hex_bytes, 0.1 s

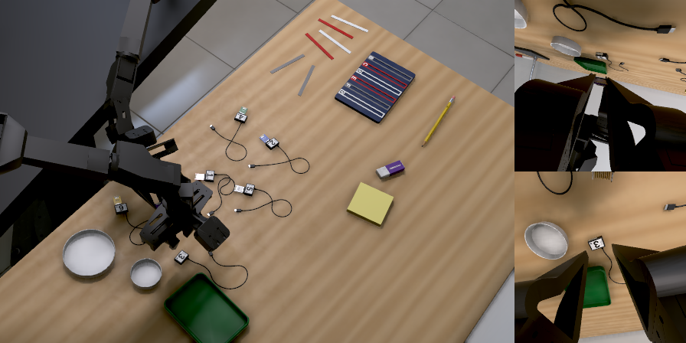R -56 1218 626, 7 100 -4, 64 -1 76, 31. L -105 1208 701, 43 49 -76, 86 2 50, 14. Camera 1279, 6 84 54, 100 -7 0

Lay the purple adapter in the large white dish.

84280A7CD8098CF8838927EF7FB8038017FA7F2F09
